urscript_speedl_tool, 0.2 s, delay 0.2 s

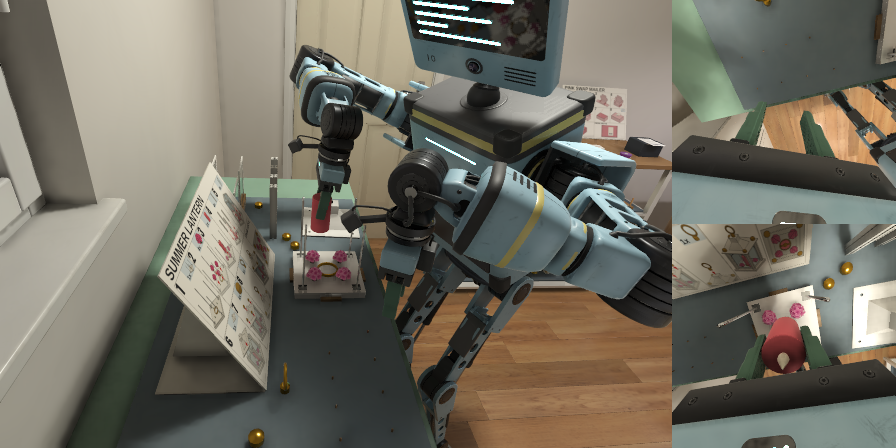R 1 448 818, -15 99 -2, -10 0 99, 44. L 129 421 488, 0 100 0, 35 0 93, 47. Base. Camera 1514, 4 51 86, 100 -8 0

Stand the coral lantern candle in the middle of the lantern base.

speedl(in_tool([-0.054, -0.007, 0.174, 0.00, -0.03, 0.00]), a=5) # right
rq_move(182) # right
speedl(in_tool([0.000, 0.000, 0.000, 0.00, 0.00, 0.00]), a=5) # left
rq_move(146) # left
set_base([0.000, 0.000, 0.00])
